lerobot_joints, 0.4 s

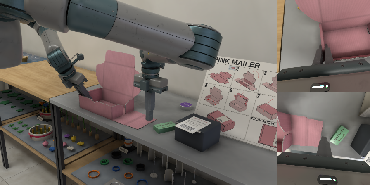R joints 67 48 -90 110 -111 79 -117, 531 -252 41, 0 0 -100, 2 -100 0, 0. L joints 77 25 -123 127 24 -84 121, 511 106 31, 55 1 -83, 2 -100 0, 9. Torso joints 760. Base. Camera -244 -877 492, 71 62 -33, 66 -75 1
{"right_j1.pos": 67.2, "right_j2.pos": 47.8, "right_j3.pos": -90.3, "right_j4.pos": 110.1, "right_j5.pos": -110.6, "right_j6.pos": 79.2, "right_j7.pos": -117.0, "right_grip.pos": 0, "left_j1.pos": 77.2, "left_j2.pos": 25.3, "left_j3.pos": -123.2, "left_j4.pos": 127.0, "left_j5.pos": 24.3, "left_j6.pos": -84.0, "left_j7.pos": 121.0, "left_grip.pos": 7, "t1.pos": 760.4, "forward.pos": 0.0, "left.pos": 0.0, "turn_left.pos": 0.0}

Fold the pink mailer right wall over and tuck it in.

{"right_j1.pos": 66.9, "right_j2.pos": 48.0, "right_j3.pos": -90.5, "right_j4.pos": 109.8, "right_j5.pos": -111.1, "right_j6.pos": 78.8, "right_j7.pos": -117.3, "right_grip.pos": 0, "left_j1.pos": 76.6, "left_j2.pos": 25.1, "left_j3.pos": -123.5, "left_j4.pos": 126.5, "left_j5.pos": 23.5, "left_j6.pos": -83.9, "left_j7.pos": 121.3, "left_grip.pos": 0, "t1.pos": 760.0, "forward.pos": 0.0, "left.pos": 0.0, "turn_left.pos": 0.0}
